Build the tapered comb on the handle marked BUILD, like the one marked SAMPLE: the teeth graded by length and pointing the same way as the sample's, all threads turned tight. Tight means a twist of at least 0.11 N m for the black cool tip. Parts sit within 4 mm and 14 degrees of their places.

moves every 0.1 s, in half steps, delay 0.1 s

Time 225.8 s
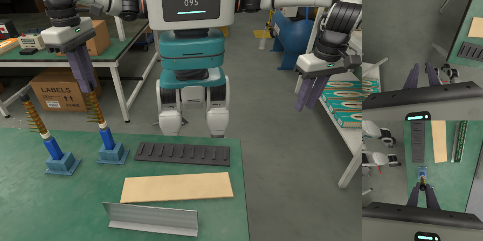C538 R428577391500600500455500411020e385516452 L585605395497599510402500478026e627540452

R500500500500600500500
R500500500500600500500
R500500500500600500500e504486505
R500500500500600500500
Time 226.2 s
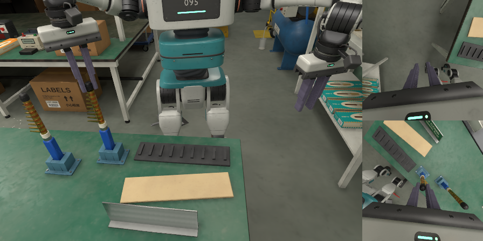C538 R428577391500600500406500466020e386514453 L585605395497599510402500478026e627540452

R500500500500600500500
R498500499500600500500
R500500500500600500500e505484506
R500500500500600500500
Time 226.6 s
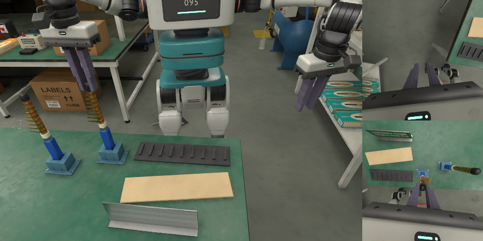C538 R428577391500600500409500541020e386511454 L585605395497599510402500478026e627540452

R500500500500600500500
R500500500500600500500e498504499
R500500500500600500500
R500500500500600500500
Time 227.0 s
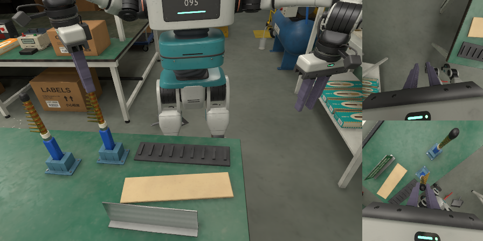C538 R428577391500600500462500593020e387511454 L585605395497599510402500478026e627540452

R500498500500600500500e501502498
R500498500500600500500
R498498499500594500500
R500498500500558500500
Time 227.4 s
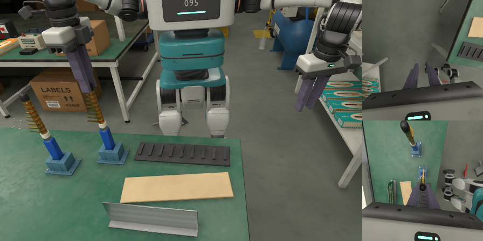C538 R428577391501600500536500593020e387510454 L585605395497599510402500478026e627541452

hold
hold
hold
hold
hold
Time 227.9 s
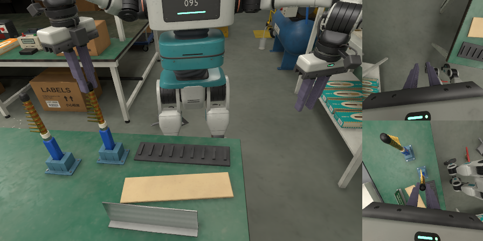C538 R428577391501600500551500586020e387510454 L585605395497599510402500478026e627541452

hold
hold
R500496500500500500510
R500496500500500500508
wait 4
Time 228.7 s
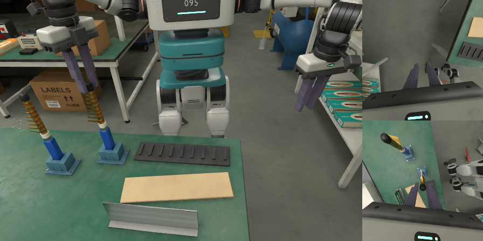C538 R428576391501600500551500586028e387510454 L585605395497599510402500478026e627541452

R500502500502478501500
R500502500499436502500
R500502500500406500500
R499500502500398500500
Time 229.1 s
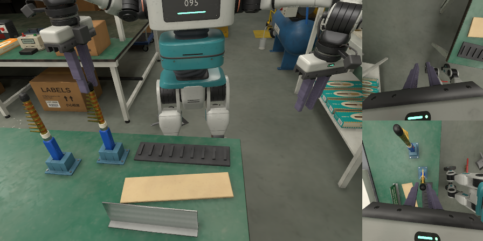C538 R428576391500600500511500599028e386512454 L585605395497599510402500478026e627541452

R500500500500398500500e497508498
R500500500500398500500
R500500500500398500500
R500502500500396500500
